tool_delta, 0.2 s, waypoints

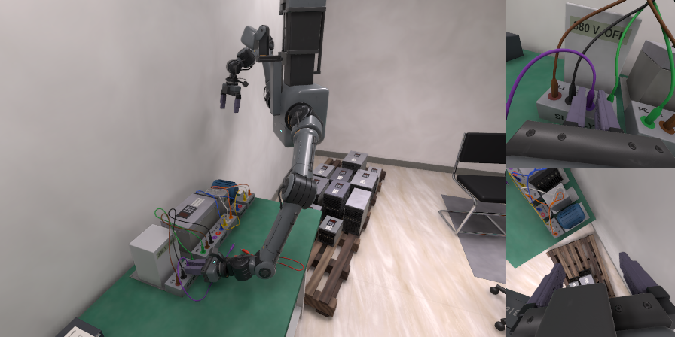R -135 334 1400, -16 98 -8, -74 -7 67, 94. L -252 753 707, -95 21 23, 23 0 97, 19. Base. Camera 817, -1 45 90, 100 2 0

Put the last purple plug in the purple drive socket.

R500500500 L503500498500500500506 B500500500
